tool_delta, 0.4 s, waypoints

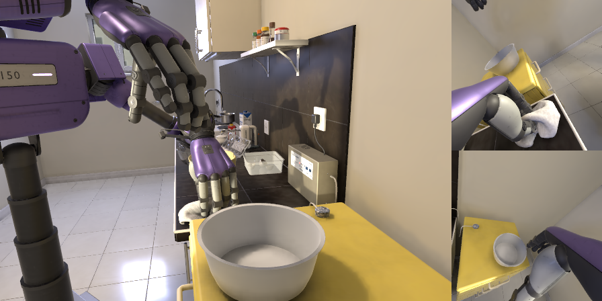R -133 73 612, 0 100 0, 81 0 -58, 168, tips 26 -18 216, 37 182 218, 7 183 219, -22 184 213, -49 181 180. L -84 431 900, 0 100 1, -34 -1 94, 13, tips 26 -53 218, 37 -89 220, 7 -97 219, -22 -89 213, -49 -155 191. Camera 1367, -1 25 97, 100 4 0

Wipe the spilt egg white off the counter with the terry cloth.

R501500500500500500500 L472504502501500501487t503472491i499516494m501509496r500500500l501500500
